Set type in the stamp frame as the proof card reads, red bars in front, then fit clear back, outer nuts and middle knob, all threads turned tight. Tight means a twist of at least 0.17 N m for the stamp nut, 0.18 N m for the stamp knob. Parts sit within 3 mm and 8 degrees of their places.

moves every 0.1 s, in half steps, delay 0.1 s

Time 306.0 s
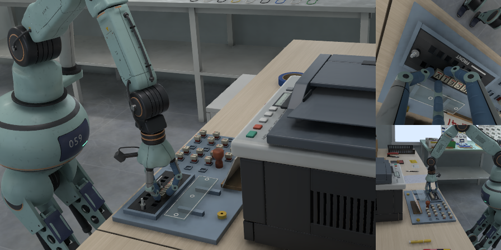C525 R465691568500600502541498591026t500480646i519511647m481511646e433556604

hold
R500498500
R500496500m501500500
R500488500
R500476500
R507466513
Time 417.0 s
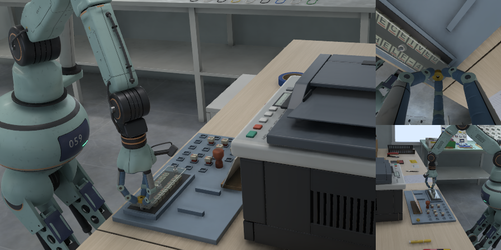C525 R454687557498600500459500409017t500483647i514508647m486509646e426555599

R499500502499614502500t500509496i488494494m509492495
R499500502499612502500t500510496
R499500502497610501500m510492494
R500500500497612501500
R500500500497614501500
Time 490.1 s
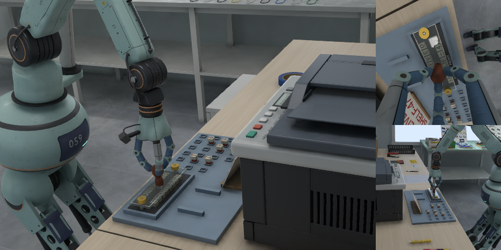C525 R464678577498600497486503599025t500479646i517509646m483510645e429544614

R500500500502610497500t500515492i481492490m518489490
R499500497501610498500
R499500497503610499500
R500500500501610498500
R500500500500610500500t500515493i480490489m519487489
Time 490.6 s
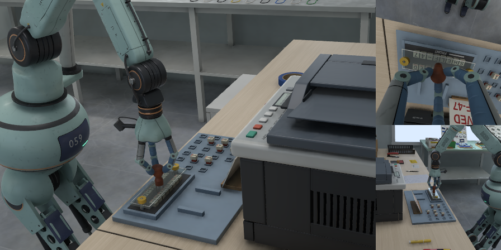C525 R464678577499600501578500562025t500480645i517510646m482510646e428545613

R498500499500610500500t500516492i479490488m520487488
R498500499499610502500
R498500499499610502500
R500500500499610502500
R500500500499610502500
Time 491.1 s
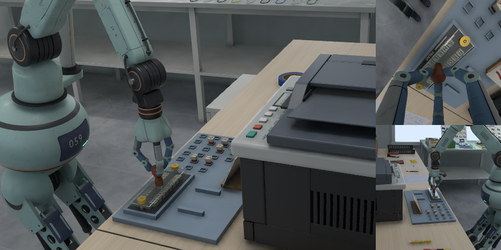C525 R464678577499600501593501464024t500480645i517510646m482510646e428545613

R498500499497610501500
R498500499498610499500
R499500502500610500500
R499500502499610502500
R499500502499610502500
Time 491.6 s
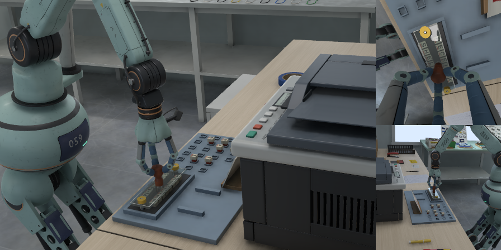C525 R464678577500600501516501401024t500480645i517510645m482510646e428545613

R499500502500610500500
R499500502500612500500
R499500502499610502500
R499500502499610502500
R499500502499608502500
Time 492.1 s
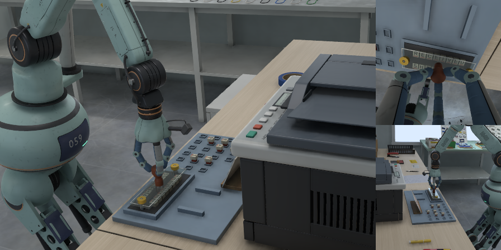C525 R464678577499600501422500437024t500480645i517510645m482510646e428545613

R499500502499610502500
R499500502499612502500
R499500502500610500500
R499500502500586500500
R499500502499540502500
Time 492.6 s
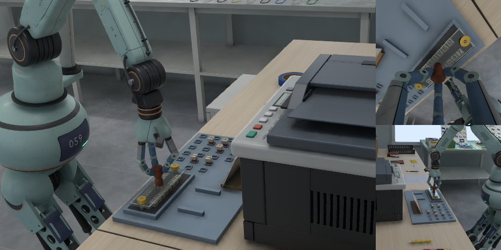C525 R464678577500600501406499533024t500480645i517510645m482510646e428545613

hold
R502500501500500500500
hold
hold
hold
R500502500500496500500t500508497i489495495m511493495
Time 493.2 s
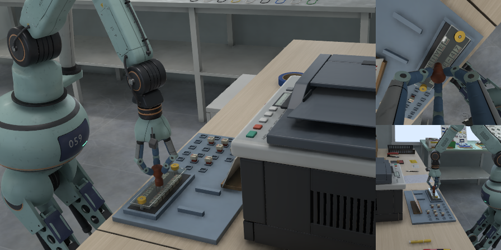C525 R464678577499600501409499542024t500480645i517510646m482510646e428545613

R499502502500492500500t500499500i500499500m501500500
R499504502500482500500t500498500i502501500m498501500
R500506500500468500500t500496500i503502500m497502500
R500504500500436500500i503502500m497502500
R500500500500404500500
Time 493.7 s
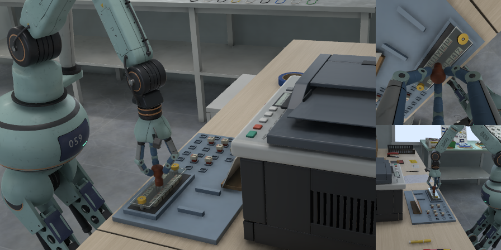C525 R464679577499600500404499529030t500476646i519511646m480511646e429545613

R500500500502390501500t500499500i503501500m498502500
R500500500502388501500t500498500i502501500m498502500
R502500501501388498500t500498501i502501501
R500500500501388498500
R500500500502388501500
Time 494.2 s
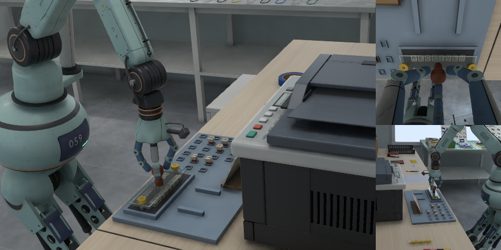C525 R464679577499600500423499436037t500473646i523513646m477514646e429545613

R500500500502390501500i501501500
R500500500502388501500
R500500500502388501500
R500500500503388499500
R500500500503390499500
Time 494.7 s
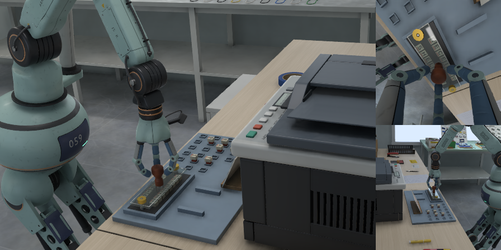C525 R464679577499600500518500402039t500473647i524514647m476514646e429546613

R500500500500390500500
R500500500500388500500
R500500500502386501500
R500500500502388501500
R500500500502388501500
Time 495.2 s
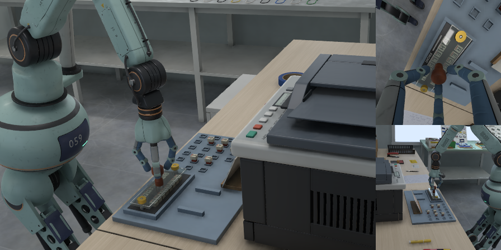C525 R464679577499600500594501467040t500473647i525514647m476514646e429545613

R500500500502390501500
R500500500502390501500
R500500500502388501500
R500500500503388499500
R500500500503388499500
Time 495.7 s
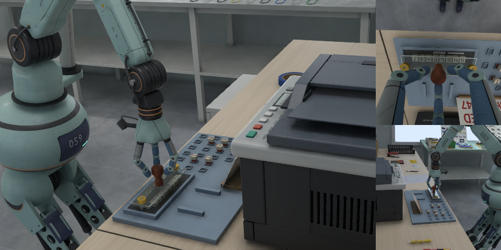C525 R464679577499600500576501565040t500473647i525514647m476514646e429546613

R500500500500388500500
R500500500500388500500
R500500500502386501500
R500500500502396501500
R500500500500436500500
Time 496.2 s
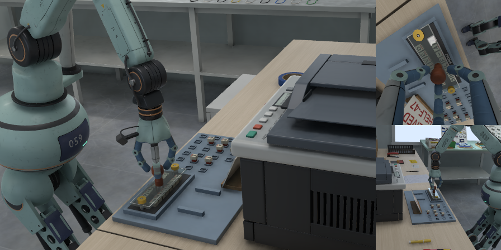C525 R464679577499600500480500598040t500473647i525514647m476514646e429546613

hold
R500500500500496500500
hold
hold
Rt500505500i495497500m503498501
R500500500500504500500
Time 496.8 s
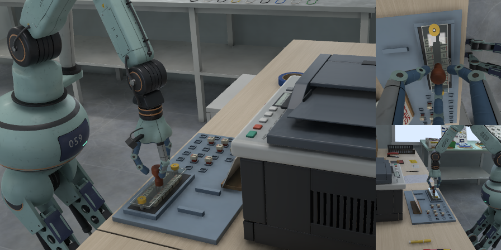C525 R464679577499600500453500588040t500473647i525514647m476514646e429546613

R500500500500508500500t500505500m504498500
R500500500500518500500t500501499i498499499m502499499
R499500502500532500500t500507497i492495496m509495496
R499502502500566500500t500513495i484491492m516490492
R500500500500596500500t500520490i477487486m523486486
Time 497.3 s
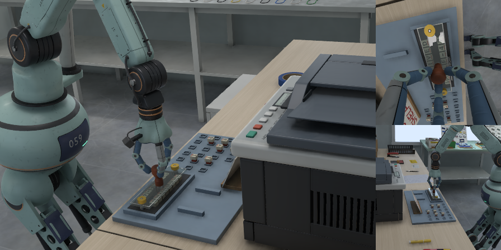C525 R464679577499600500466500594028t500478646i519511646m481512646e429546613

R500500500500612500500t500522489i475486484m525485484
R500500500498614499500t500521490i476487486m524485485
R500500500500612500500t500519490i477487486m522485486
R500500500500612500500t500519491i478487487
R500500500499614502500t500518491i479488487m521486487
